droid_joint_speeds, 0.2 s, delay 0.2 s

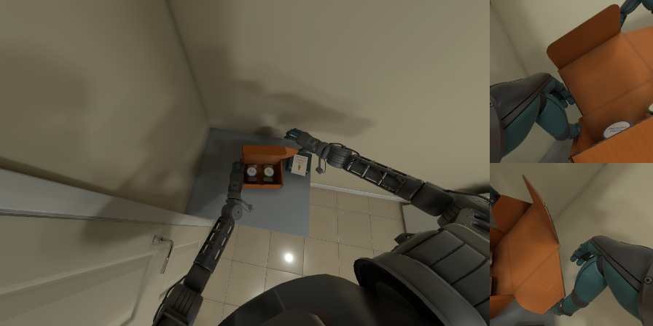R joints -27 63 -7 104 0 1 44, 470 -402 202, 48 5 -88, 79 40 45, 84, tips 15 -3 124, 21 96 125, 4 96 125, -13 96 122. L joints 6 1 -51 63 48 28 -35, 479 -124 113, 65 -42 -63, -57 28 -77, 41, tips 17 -24 123, 21 -79 125, 4 -81 125, -12 -83 122. Torso joints 733. Base. Head -24 68. Camera 212 -23 912, 34 -15 -93, -41 -91 0

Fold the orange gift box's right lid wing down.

[-0.12, -0.08, 0.08, 0.12, -0.04, -0.07, -0.05, 0.13, 0.000, 0.000, 0.000, 0.000, 0.000, 0.000, 0.000, 0.000, 0.000, 0.000, 0.000, 0.000, 0.00, 0.00, 0.00, -0.01, 0.00, 0.01, 0.00, 0.44, 0.000, 0.000, 0.000, 0.000, 0.000, 0.000, 0.000, 0.000, 0.000, 0.000, 0.000, 0.000, 0.000, 0.000, 0.000, 0.00, 0.00, 0.00]
